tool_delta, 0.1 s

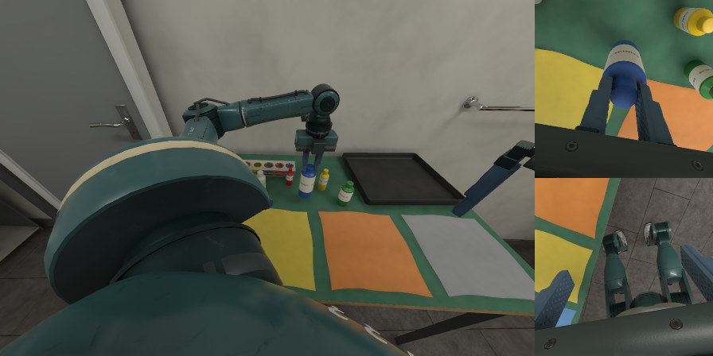R 273 170 89, 0 100 0, 50 0 -87, 110. L 138 352 455, 0 100 -1, 100 0 0, 25. Base. Head 60 41. Camera 519, 0 66 75, 100 0 0

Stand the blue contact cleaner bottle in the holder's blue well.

R500500500 L500499471500500500475 B500500500 E499500
